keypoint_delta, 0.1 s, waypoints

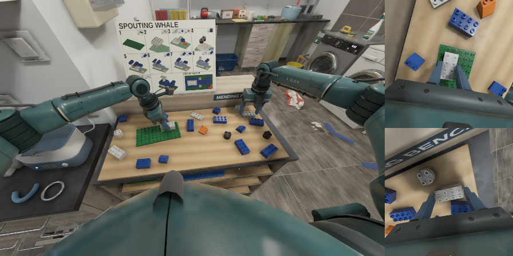R 283 423 490, -1 100 1, 100 1 0, 70. L -116 418 398, 30 95 8, 27 0 -96, 30. Base. Head -7 48. Camera 464, 0 74 67, 100 0 0

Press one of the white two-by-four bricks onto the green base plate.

R499508501502501497502499499 L498523499484502523500502465 B500500500 E504497
